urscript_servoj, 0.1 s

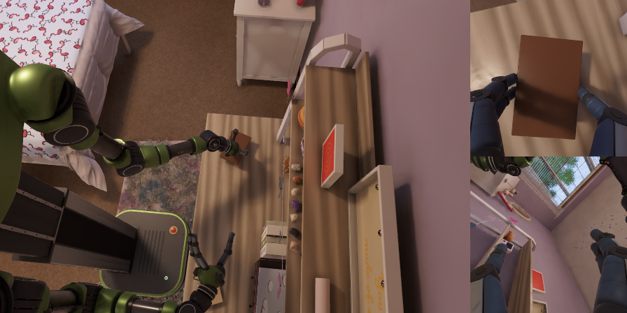R joints 2 -6 111 69 -71 -121, 459 -2 455, -7 98 20, -77 -18 62, 126, tips 0 -76 144, 12 72 146, -12 75 145. L joints 31 2 68 -145 32 -85, 489 470 53, 15 39 -91, 94 -35 0, 89, tips 0 52 145, 12 -54 147, -12 -54 146. Torso joints 795. Camera 540 -133 1539, -3 35 -94, 100 9 0
servoj([0.0383, -0.1048, 1.9311, 1.2038, -1.2370, -2.1036]) # right
rq_move(0) # right
set_thumb([0.000, -0.076, 0.144]) # right
set_index([0.012, 0.072, 0.146]) # right
set_middle([-0.012, 0.075, 0.145]) # right
servoj([0.5434, 0.0342, 1.1887, -2.5221, 0.5566, -1.4788]) # left
rq_move(76) # left
set_thumb([0.000, 0.052, 0.145]) # left
set_index([0.012, -0.054, 0.147]) # left
set_middle([-0.012, -0.054, 0.146]) # left
set_torso([0.795])

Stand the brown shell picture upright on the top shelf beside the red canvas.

servoj([-0.0161, -0.1194, 1.9232, 1.1386, -1.1758, -2.0622]) # right
rq_move(28) # right
set_thumb([0.000, -0.064, 0.146]) # right
set_index([0.012, 0.059, 0.147]) # right
set_middle([-0.012, 0.064, 0.147]) # right
servoj([0.5723, -0.0025, 1.4047, -2.5557, 0.7892, -1.3439]) # left
rq_move(106) # left
set_thumb([0.000, 0.023, 0.142]) # left
set_index([0.012, -0.029, 0.146]) # left
set_middle([-0.012, -0.030, 0.146]) # left
